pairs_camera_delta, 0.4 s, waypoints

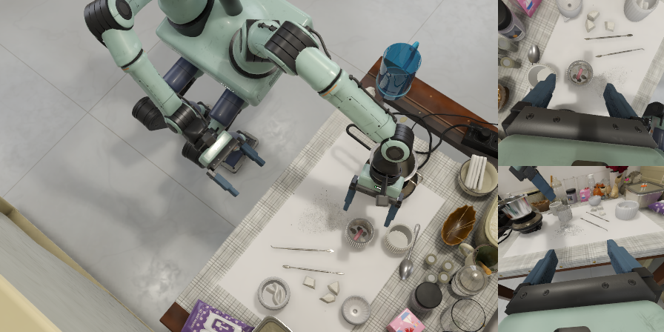R -5 28 1495, 75 66 3, -63 73 -27, 94. L 283 109 1403, -14 71 70, -91 -36 19, 91. Camera 1467, -4 -38 -92

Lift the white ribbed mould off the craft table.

R: position x=+0 y=+0 z=+0 | L: position x=-7 y=+55 z=+65 grip=-11
